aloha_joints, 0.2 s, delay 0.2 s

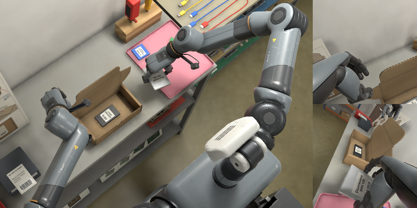R joints 100 78 -142 109 -3 19 74, 488 -217 94, 0 -1 -100, 37 93 -1, 44, tips 16 5 121, 27 84 119, 6 45 63, -14 43 56. L joints 49 75 -60 127 46 -52 83, 565 127 204, 0 -34 -94, -100 -1 0, 29, tips 16 -24 123, 26 -70 125, 6 -70 124, -13 -41 67. Torso joints 735. Camera 49 386 1544, 22 -33 -92, -66 -74 11
[0.859, 1.307, -1.054, 2.213, 0.809, -0.903, 1.442, 0.31, 0.016, -0.024, 0.123, 0.026, -0.070, 0.125, 0.006, -0.070, 0.124, -0.013, -0.041, 0.067, 1.746, 1.368, -2.481, 1.894, -0.050, 0.338, 1.292, 0.45, 0.016, 0.005, 0.121, 0.027, 0.084, 0.119, 0.006, 0.045, 0.063, -0.014, 0.043, 0.056, 0.735]

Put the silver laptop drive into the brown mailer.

[0.858, 1.307, -1.054, 2.213, 0.810, -0.902, 1.441, 0.31, 0.016, -0.024, 0.124, 0.026, -0.070, 0.125, 0.006, -0.070, 0.124, -0.013, -0.041, 0.067, 1.668, 1.211, -2.307, 1.848, -0.225, 0.345, 1.484, 0.30, 0.019, 0.025, 0.120, 0.025, 0.067, 0.117, 0.006, 0.045, 0.063, -0.013, 0.043, 0.056, 0.735]
